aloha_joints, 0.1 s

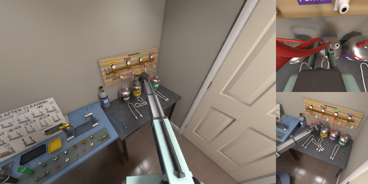R joints -3 93 190 191 32 -50 -42, 1037 141 259, 65 44 -62, 56 -83 0, 15. Torso joints 603. Head -4 38. Camera 41 165 865, 78 -5 -62, -6 -100 0
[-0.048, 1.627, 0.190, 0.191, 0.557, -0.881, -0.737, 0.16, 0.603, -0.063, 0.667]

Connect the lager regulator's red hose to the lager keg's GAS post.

[-0.054, 1.612, 0.196, 0.196, 0.562, -0.866, -0.743, 0.00, 0.603, -0.066, 0.668]
